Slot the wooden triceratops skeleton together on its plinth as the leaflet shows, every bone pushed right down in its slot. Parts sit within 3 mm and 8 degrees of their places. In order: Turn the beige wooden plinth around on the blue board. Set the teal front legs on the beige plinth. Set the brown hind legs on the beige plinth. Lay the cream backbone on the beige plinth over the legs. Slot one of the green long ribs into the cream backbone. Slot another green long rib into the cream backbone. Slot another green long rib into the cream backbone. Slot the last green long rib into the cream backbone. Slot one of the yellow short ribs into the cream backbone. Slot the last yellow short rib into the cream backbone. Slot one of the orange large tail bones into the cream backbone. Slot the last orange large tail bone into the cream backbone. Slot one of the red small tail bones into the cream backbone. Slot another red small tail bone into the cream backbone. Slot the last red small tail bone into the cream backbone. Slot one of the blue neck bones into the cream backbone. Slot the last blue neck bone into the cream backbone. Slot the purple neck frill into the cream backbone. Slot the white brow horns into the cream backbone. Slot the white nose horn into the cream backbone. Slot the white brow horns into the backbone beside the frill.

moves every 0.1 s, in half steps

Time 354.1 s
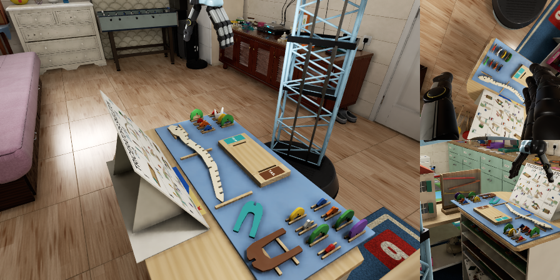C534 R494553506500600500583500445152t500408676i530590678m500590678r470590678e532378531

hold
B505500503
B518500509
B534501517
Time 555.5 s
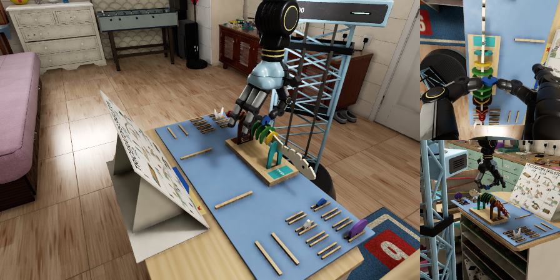C534 R541593417499600492412496453026t500474658i530595676m500523661r470601674e557413452

R570510414
R563514422
R554520435
R538526456
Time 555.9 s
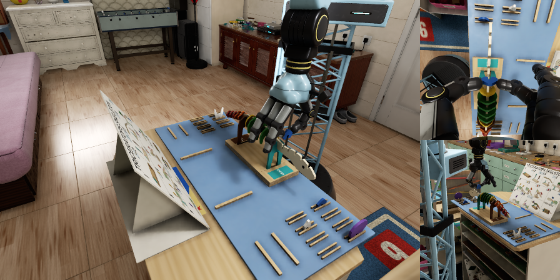C534 R553597402499600492412496453026t500474658i530595676m500523661r470600674e570418441

R520530477
R506526494
R501514498
hold
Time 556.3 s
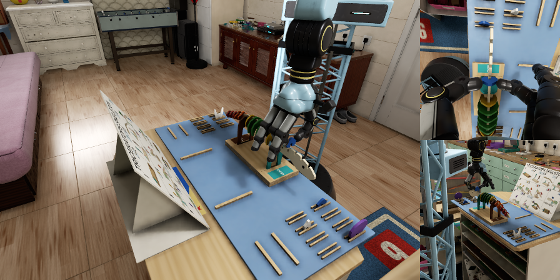C534 R554601400499600492412495453026t500474658i530595676m500523661r470600674e571422437

R500500500
hold
hold
hold
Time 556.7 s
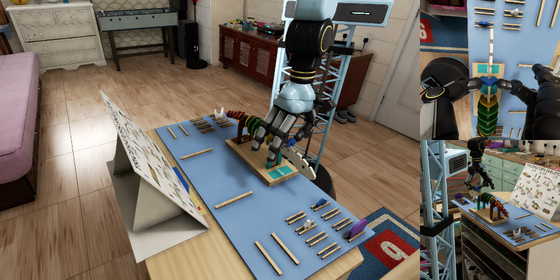C534 R554601400499600491412495453026t500474658i530595676m500523661r470600674e571422437

R498502499504500500500
R496506500507500500500
R498510499
R499512502
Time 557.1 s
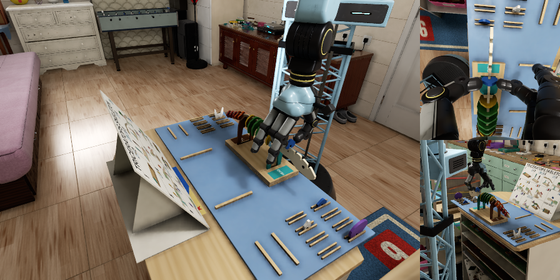C534 R554603400500600495412497453026t500474658i530595676m500523661r470600674e573423435

R499514502
R500518500
R501520498
R500520500
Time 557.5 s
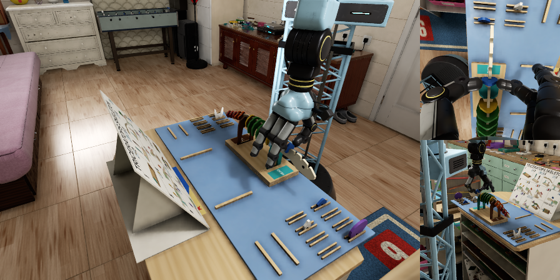C534 R554606400499600495412497453026t500474658i530595676m500523661r470600674e572426434

R500516500
R500514500
R500510500
hold
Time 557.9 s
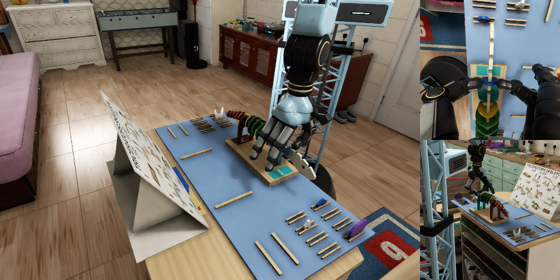C534 R554609400499600495412497453026t500474658i530595676m500523661r470600674e571429433

hold
hold
hold
Rt500503499m500495498r500499500
Rt500500501m500499500r500499500
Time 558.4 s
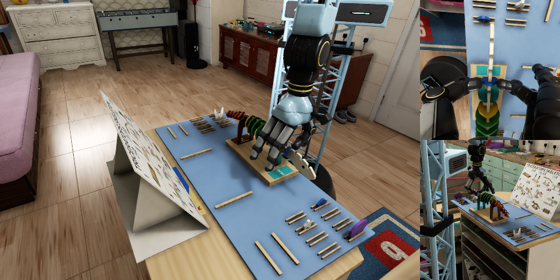C534 R554609400499600495412497453026t500474658i530595676m500523661r470600675e571429433

Rt500499500m500501500r500501500
Rr500501500
Rt500498500m500502500
Rt500498500m500502500
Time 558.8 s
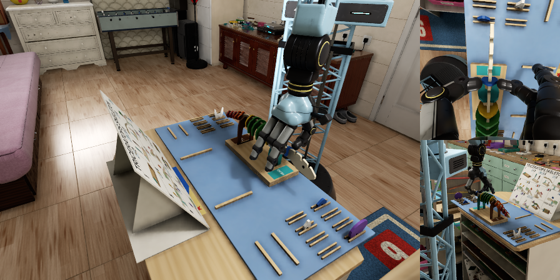C534 R554609400499600495412497453028t500473658i530595676m500524661r470601674e571429433

Rt500495500m500505500
Rt500497500i500512494r500510494
Ri500519490r500513491
Ri500519489r500513491
